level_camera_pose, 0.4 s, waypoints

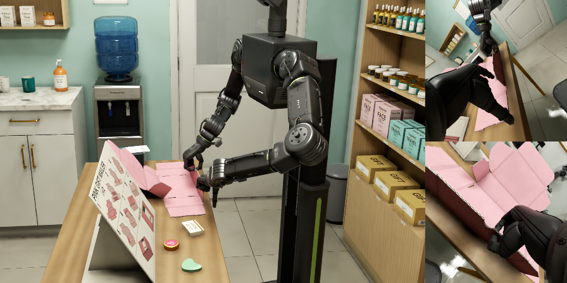R -72 724 1755, 3 100 1, -96 3 -29, 0, tips 15 26 90, 17 38 86, 6 38 53, -9 36 47, -18 35 43. L -4 711 1514, -11 97 24, 36 26 -90, 61, tips 12 11 103, 13 -89 103, 5 -37 63, -8 -34 55, -18 -33 50. Base. Camera 768, 0 32 95, 100 -1 0
R482681689503600501404503471000t500500500i500500500m500500500r500500500l500500500 L499678628489597524536526410061t500500500i500500500m500500500r500500500l500500500 B500500500

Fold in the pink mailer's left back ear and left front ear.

R482684689503600501404503471000t501518489i503487492l501499500 L492682635490597524536526410061t500500499m500501500
